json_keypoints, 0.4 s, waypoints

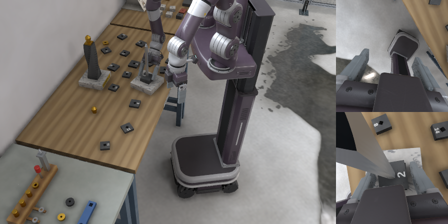R 388 -85 68, 37 56 -74, 84 -54 1, 75. L 303 358 322, 1 0 -100, 29 -96 0, 94. Base. Camera 496 1361 1224, -11 -70 -71, -99 14 2
{"right": {"points": [343.8, -152.4, 156.0, 348.6, -59.0, 67.1, 428.2, -110.4, 67.9]}, "left": {"points": [302.0, 358.1, 442.2, 319.5, 303.7, 322.3, 286.0, 412.7, 322.1]}, "base": [0.0, 0.0, 0.000]}

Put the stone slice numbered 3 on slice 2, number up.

{"right": {"points": [339.9, -158.6, 162.5, 342.4, -63.8, 74.0, 425.3, -117.4, 74.0]}, "left": {"points": [301.7, 358.3, 442.2, 319.2, 303.9, 322.3, 285.7, 412.8, 322.1]}, "base": [-0.2, -0.1, 0.000]}
